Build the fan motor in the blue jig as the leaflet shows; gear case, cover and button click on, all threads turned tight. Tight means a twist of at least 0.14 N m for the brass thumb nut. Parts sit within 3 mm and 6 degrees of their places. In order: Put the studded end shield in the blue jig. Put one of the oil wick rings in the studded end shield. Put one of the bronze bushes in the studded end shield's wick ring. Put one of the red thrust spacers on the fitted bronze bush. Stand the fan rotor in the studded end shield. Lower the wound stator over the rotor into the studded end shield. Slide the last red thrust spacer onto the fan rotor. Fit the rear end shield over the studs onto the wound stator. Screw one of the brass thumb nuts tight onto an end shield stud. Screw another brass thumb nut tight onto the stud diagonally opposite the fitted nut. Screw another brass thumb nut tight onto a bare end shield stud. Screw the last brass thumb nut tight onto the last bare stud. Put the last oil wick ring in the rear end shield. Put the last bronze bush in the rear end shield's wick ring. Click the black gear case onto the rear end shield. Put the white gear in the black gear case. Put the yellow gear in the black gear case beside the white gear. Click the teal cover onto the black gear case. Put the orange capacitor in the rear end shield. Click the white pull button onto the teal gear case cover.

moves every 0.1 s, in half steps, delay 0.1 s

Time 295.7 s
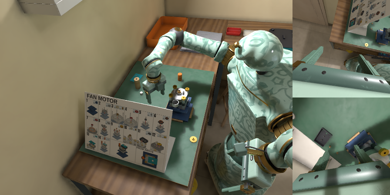C546 R489694431501600500587499549078e523645495 L544652315453586518537500593110e614652272

R430566494500600502500
R434566494500592502500
R442564496500576502500
R456556496500554502500
R476544497500528502500
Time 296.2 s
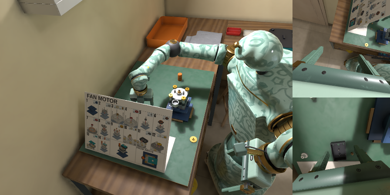C546 R474709430501600500598499482078e519655487 L544652315453586518537500593110e613652272

R492528499
R498512500
hold
hold
hold
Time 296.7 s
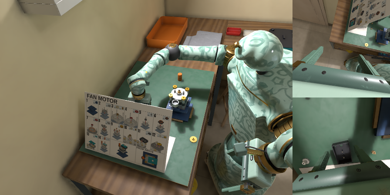C546 R472714429500600500597500475078e519659485 L544652315453586518537500593110e614652272

hold
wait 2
R502516498
R500532498
R500538498
R500530498
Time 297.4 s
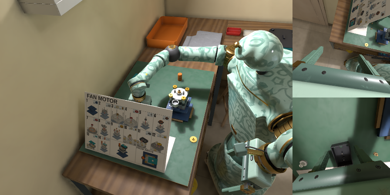C546 R472720429500600500597500475078e518662485 L544652315453586518537500593110e614652272

R502516500
R502504500
hold
hold
R500498500500498500460
R500498500500498500460
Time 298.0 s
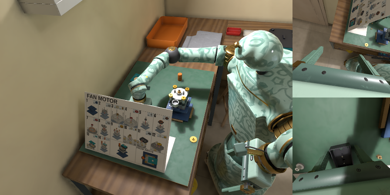C546 R472722429500600500597500476076e518663485 L544652315453586518537500593110e614652272

R502498500500500500460
R502498500500500500490
R502494500500500500490
R504474501500500500490
R512450502
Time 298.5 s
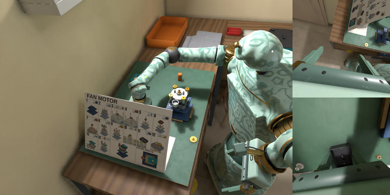C546 R473720429500600500597500476057e518662485 L544652315453586518537500593110e614652272

R530420504
R547402507
R561394509500498500500
R567398510500488498500
R561410509500456498500
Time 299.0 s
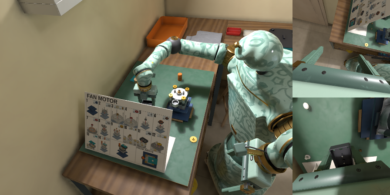C546 R485696431499600500598501479057e522649493 L544652315453586518537500593110e614652272

R553426508500422498500
R548438505500404498500
R544448506500400500500
R540452506500398500500
R542452506500400500500
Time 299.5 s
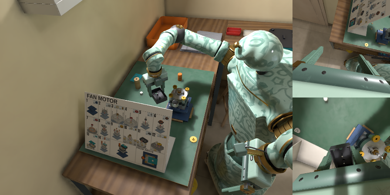C546 R496682432499600500587500548057e526639497 L544652315453586518537500593110e614652272

R542454504500400500500
R544454506500400500500
R544456506502400500500
R546458507500400500500
R550462505500400498500
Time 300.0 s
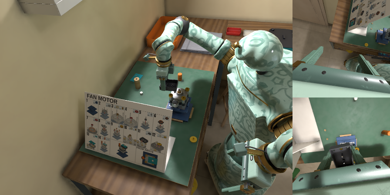C546 R506670434499600500516500599057e531630500 L544652315453586518537500593110e614652272

R551468507500400498500
R555480508500398500500
R555496508500400500500
R547522507500402498500
R536544503500408498500
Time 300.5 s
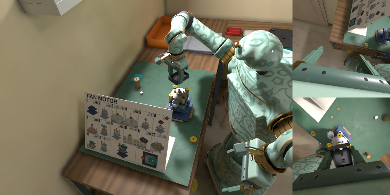C546 R520666436499600500432499574057e537625505 L544652315453586518537500593110e614652272

R520556501500434498500
R508552501500464500500
R504532501500486500500
R502512500
hold
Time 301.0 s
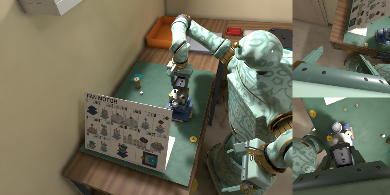C546 R524677436500600500408500540057e535631507 L544652315453586518537500593110e614652272

hold
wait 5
R502506502
R502512502500500502500
R502516500
R502514500
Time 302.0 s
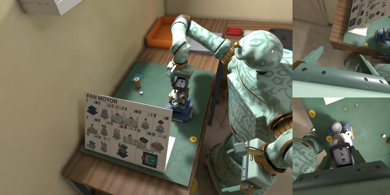C546 R524679436500600500408500540057e535632508 L544652315453586518537500593110e614652272

R500512500
R500510500
R502510500
R502510500
R502506500
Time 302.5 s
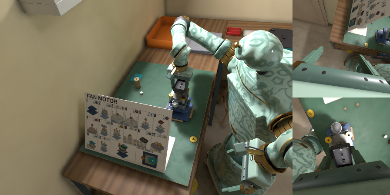C546 R524682436499600500408499540057e534634508 L544652315453586518537500593110e614652272

hold
hold
R500510500e502498502
R500514500
hold
R502514500500500500500
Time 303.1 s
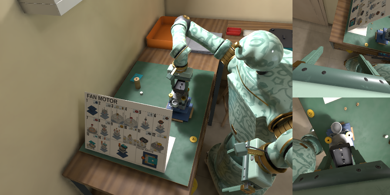C546 R524682436499600500408500540057e534633508 L544652315453586518537500593110e613652272

hold
hold
R500516500
R500518500
hold
hold
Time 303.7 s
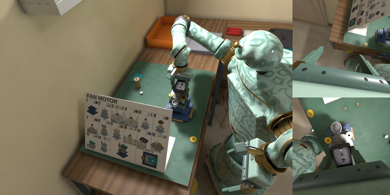C546 R524683436499600500408500540057e534633508 L544652315453586518537500593110e613652272

R502520500
R502522500
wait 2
R502516500
R502508500
R502502500
R502496500
R502494500
hold
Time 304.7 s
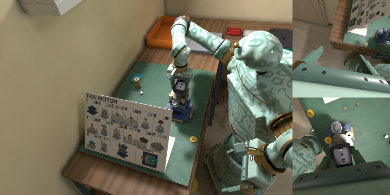C546 R524683436500600500408500540057e534633508 L544652315453586518537500593110e613652272

hold
R500496500500496500500
R500496500500492500500
R500498500500492500500
R500498500500494500500
hold
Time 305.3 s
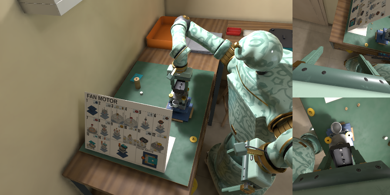C546 R524683436500600500407500537057e534633508 L544652315453586518537500593110e613652272

hold
R502498500500498500500
hold
hold
R500498500500498500510
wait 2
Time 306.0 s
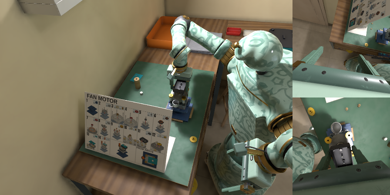C546 R523683436500600500406500535067e534633508 L544652315453586518537500593110e613652272

R502500500
R502490500
R502468500
R496448499500498500500
R484436500502494500500
R458446500506480499500
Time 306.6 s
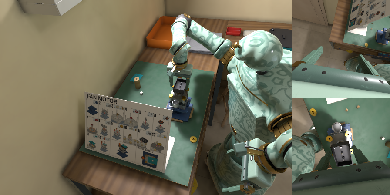C546 R523677436500600500406500534067e536630507 L544652315453586518537500593110e613652272

R423472501510460497500
R399502501514442498500
R387524502520428499500
R384538503522420503500
R382546503521416507500
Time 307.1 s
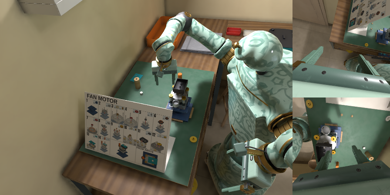C546 R503672436500599510400500496067e533624496 L544652315453586518537500593110e613652272

R384552503521418509500
R385556501520418513500
R385558497518416517500
R385558495516416518500
R387560496511416520500
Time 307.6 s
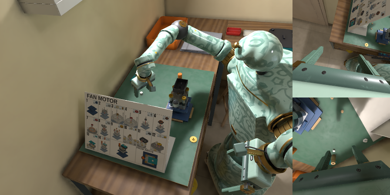C546 R470686436477595521435501424067e525630482 L544652315453586518537500593110e613652272

R390564494509418522500
R390566492505418523500
R391568488502418525500
R403564488499432520500
R416560492500454514500
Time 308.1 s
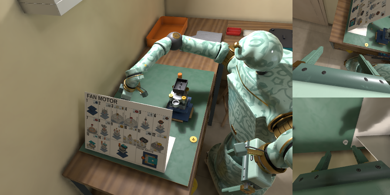C546 R444701434454589503495500400067e521644483 L544652315453586518537500593110e613652272

R436550493499474510500
R464540495
R488526498
R498512500
hold
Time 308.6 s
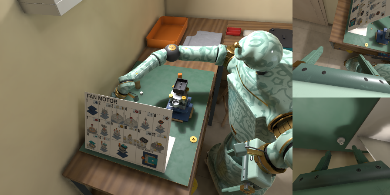C546 R430713432448585491517500401067e518656478 L544652315453586518537500593110e613652272

hold
hold
R502500500
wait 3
R501514496500500500465
R501530494
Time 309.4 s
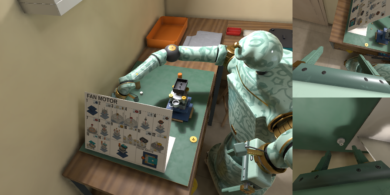C546 R430713432448585491517500401067e518656479 L544652315453586518537500593110e613652272

R501538494
R500530498
R500518500
hold
hold
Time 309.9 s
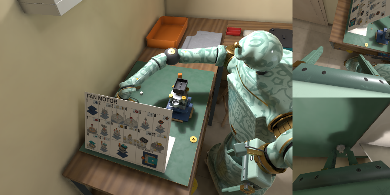C546 R430721431448585491517500401032e517661477 L544652315453586518537500593110e613652272

hold
R502498500500500500495
hold
R502498500500500500495
hold
R500498500500500500495
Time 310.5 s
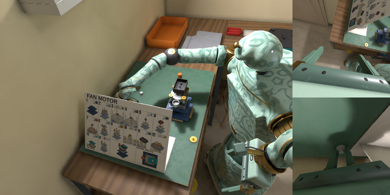C546 R430721431448585491517500401023e517660477 L544652315453586518537500593110e613652272

hold
R502500500500500500495
R502500500
R502500500500500502496
hold
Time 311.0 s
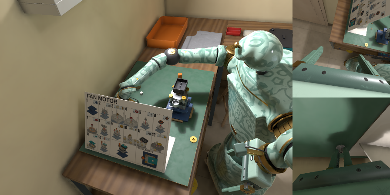C546 R430721431448585491517500401013e517660477 L544652315453586518537500593110e613652272

R504490501500500500496
R508474501
R528454504500508500500
R557440508500520500500
R581428510500540500500
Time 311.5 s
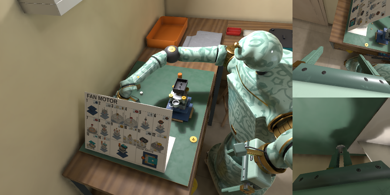C546 R434714432447585493513500401012e519653483 L544652315453586518537500593110e613652272

R597422514500564498500
R605420515500580498500
R611420514500586498500
R613424514500586498500
R615426515502586498500
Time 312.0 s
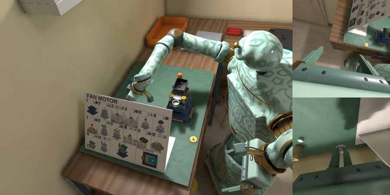C546 R457697435451585520461499408012e523636483 L544652315453586518537500593110e613652272

R619426513502588498500
R624426512500588498500
R626430510500588498500
R626434510500588498500
R630438507500588498500
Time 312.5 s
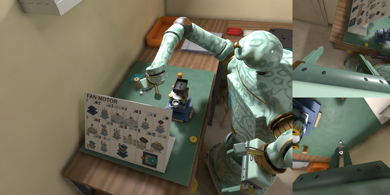C546 R487678439478585548408499461012e531619476 L544652315453586518537500593110e613652272

R635444503500586498500e525472512
R627462502500576498500e514488526
R613488502501558496500
R585514502501538496500
R550536501500520498500
